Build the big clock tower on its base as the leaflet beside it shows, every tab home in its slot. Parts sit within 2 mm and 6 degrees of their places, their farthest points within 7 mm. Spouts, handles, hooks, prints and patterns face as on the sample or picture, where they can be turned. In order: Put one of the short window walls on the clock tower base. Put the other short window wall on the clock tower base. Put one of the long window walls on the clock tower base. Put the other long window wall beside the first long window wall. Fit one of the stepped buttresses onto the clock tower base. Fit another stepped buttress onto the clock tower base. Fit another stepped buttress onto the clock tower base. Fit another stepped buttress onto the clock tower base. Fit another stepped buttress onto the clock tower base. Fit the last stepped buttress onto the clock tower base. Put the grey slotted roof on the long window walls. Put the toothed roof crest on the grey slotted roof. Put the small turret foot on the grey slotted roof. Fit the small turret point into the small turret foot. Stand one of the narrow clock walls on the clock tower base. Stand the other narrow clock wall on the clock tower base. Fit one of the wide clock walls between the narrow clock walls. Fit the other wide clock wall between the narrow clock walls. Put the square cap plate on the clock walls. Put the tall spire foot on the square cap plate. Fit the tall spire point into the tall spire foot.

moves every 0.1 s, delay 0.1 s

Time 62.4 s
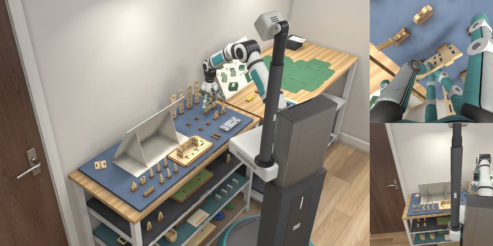C536 R530851786500600500423500564001t500491646i599468640m505506647r494506647l399467639e572731712

R501483498
R501474491
R502468482i497501502
R503469469
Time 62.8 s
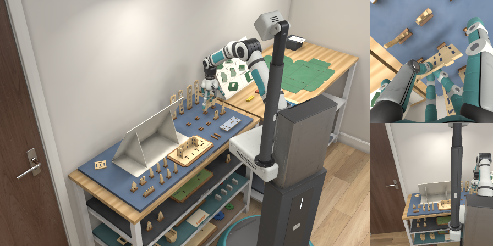C536 R531844785500600500424500564001t500491646i595469643m505506647r494507647l401467640e573727709

R503475458
R502481452500500500500
R502485449i501500499m481472472r519476476
R501489449
